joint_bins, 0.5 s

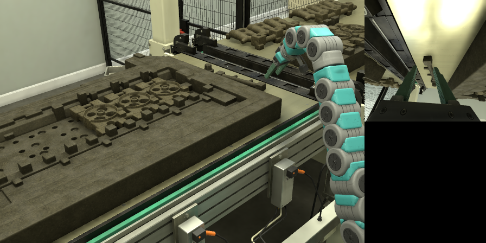R joints 15 11 5 1 -4 34 -15, 656 -261 274, 59 -17 -79, 19 98 -7, 44. Torso joints 212. Camera -281 972 917, 68 -55 -49, -65 -76 -5

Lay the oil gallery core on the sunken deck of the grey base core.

120 125 139 137 147 110 64 140 128
